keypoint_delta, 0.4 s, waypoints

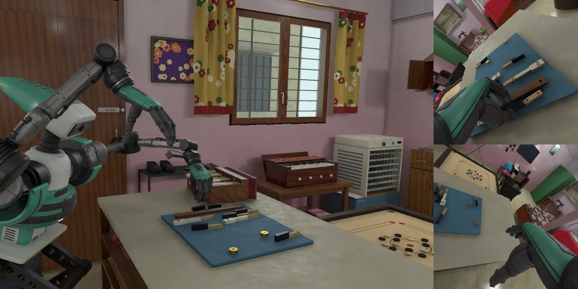R -171 108 863, 0 100 0, 100 0 -5, 96, tips 15 -12 123, 21 106 124, 4 106 125, -13 107 122, -28 104 102. L -67 399 1342, 1 100 0, -56 0 83, 18, tips 15 -30 125, 24 -64 125, 6 -63 125, -10 -40 66, -21 -39 60. Base. Camera 466, 0 13 99, 100 -2 0

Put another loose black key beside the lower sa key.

R500500500 L500529500505500494497500505t500495500i500504500m500503500r500500500l500500500 B500500500
